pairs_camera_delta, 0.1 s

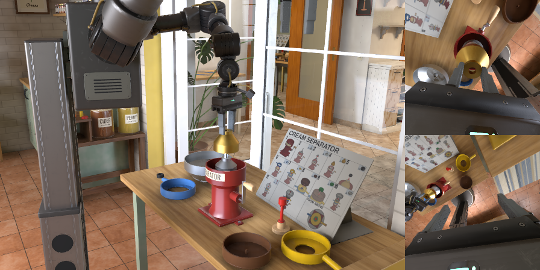R 222 -253 935, 0 96 28, 25 27 -93, 110. L 84 -18 1362, 0 96 28, -68 20 -71, 38. Base. Camera 678, 0 -96 -28

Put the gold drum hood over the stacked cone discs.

R: position x=+0 y=-1 z=+2 rotation rx=-0.1 ry=+0.0 rz=+0.0 | L: position x=+0 y=+33 z=+9 rotation rx=-0.2 ry=+0.0 rz=-0.1 grip=-38 | base forward=+0 left=+0 turn_left=+0.0
